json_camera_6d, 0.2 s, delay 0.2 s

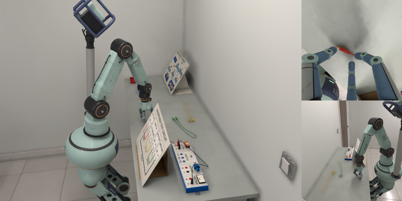R -31 133 1928, 4 88 46, 65 33 -69, 40, tips 0 -50 146, 15 8 147, -15 8 147. Base. Camera 1054, -4 -88 -47
{"arm": {"position": [-0.031, 0.133, 1.928], "rotation": [0.762, -0.330, 0.557, 0.646, 0.330, -0.688], "gripper": 0.040, "thumb": [0.000, -0.050, 0.146], "index": [0.015, 0.008, 0.147], "middle": [-0.015, 0.008, 0.147]}, "base": [0.000, 0.000, 0.000]}

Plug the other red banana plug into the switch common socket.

{"arm": {"position": [-0.029, 0.142, 1.933], "rotation": [0.768, -0.325, 0.551, 0.639, 0.331, -0.695], "gripper": 0.040, "thumb": [0.000, -0.050, 0.146], "index": [0.014, 0.009, 0.147], "middle": [-0.015, 0.008, 0.147]}, "base": [0.000, 0.000, 0.000]}
